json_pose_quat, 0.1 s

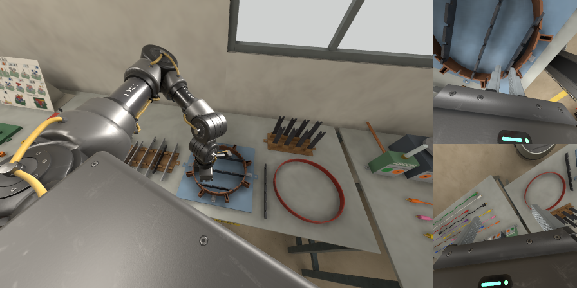R 418 -476 460, 0 0 -100, 0 100 0, 110. L 336 209 94, 0 -1 -100, -83 -55 1, 18. Base. Head 30 53. Camera 115 37 692, 52 30 -80, 50 -87 0
{"right": {"position": [0.418, -0.476, 0.460], "rotation": [0.000, 0.000, 1.000, 0.000], "gripper": 0.110}, "left": {"position": [0.336, 0.209, 0.094], "rotation": [0.003, 0.882, -0.472, 0.000], "gripper": 0.018}, "base": [0.000, 0.000, 0.000], "head": [0.524, 0.925]}

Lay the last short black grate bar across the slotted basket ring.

{"left": {"position": [0.339, 0.240, 0.093], "rotation": [0.003, 0.923, -0.385, 0.000]}}
